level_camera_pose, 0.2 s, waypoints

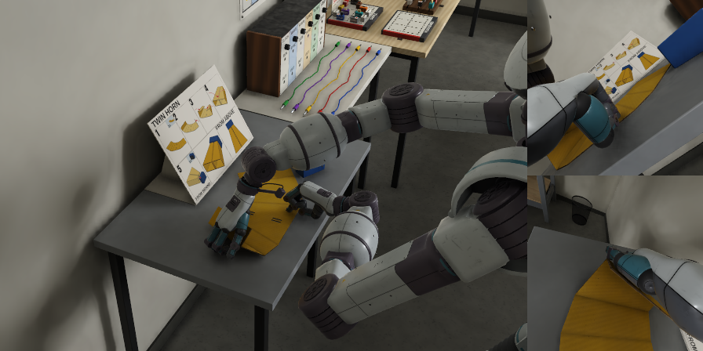R -61 1292 1396, 11 99 8, -81 13 -57, 0, tips 84 118 98, 33 101 130, 7 105 137. L 99 1291 1549, -61 76 20, 64 63 -44, 0, tips 30 -55 100, 26 -62 155, 8 -54 93. Base. Camera 1306, 1 60 80, 100 -1 0
R485823599511599508419513443000t500500500i500500500m500500500 L525823637439576520564563456000t500500500i500500500m500500500 B500500500

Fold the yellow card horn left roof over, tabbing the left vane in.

R488823602510599509420513441000i500499500 L524825638439577519565562455000t501500501i502510496
